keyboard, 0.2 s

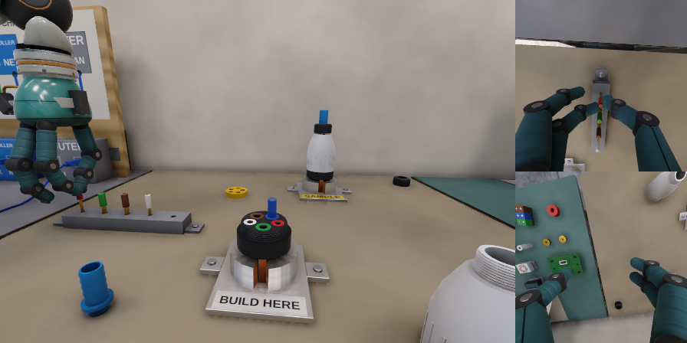R 341 -45 222, 1 100 -1, -97 1 23, 83, tips 0 -51 145, 12 49 147, -12 50 147. L -272 102 319, 0 100 0, 10 0 99, 12, tips 0 9 145, 12 -31 146, -12 -9 144. Base. Head 6 14. Camera 1015, 0 25 97, 100 0 0

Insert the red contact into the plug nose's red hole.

L> d9 r23 s4 q2 x12
